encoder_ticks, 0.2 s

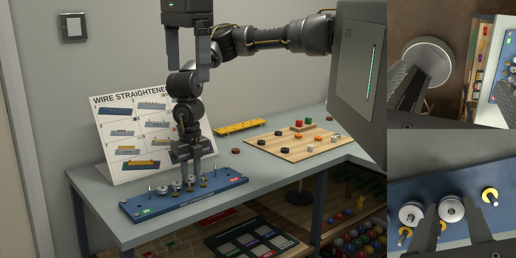R joints 85 35 -111 101 -67 -8 27, 491 -263 45, 0 0 -100, -79 -62 0, 31. L joints 149 10 -127 106 -49 49 -145, 457 107 443, 0 -1 -100, 50 -87 0, 110. Torso joints 737. Base. Camera 396 734 554, 8 -94 -33, -100 -7 -3
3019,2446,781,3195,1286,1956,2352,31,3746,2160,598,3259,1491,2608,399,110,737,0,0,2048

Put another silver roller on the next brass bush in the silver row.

3011,2444,779,3188,1292,1951,2346,21,3746,2161,598,3259,1491,2607,399,110,737,0,0,2048
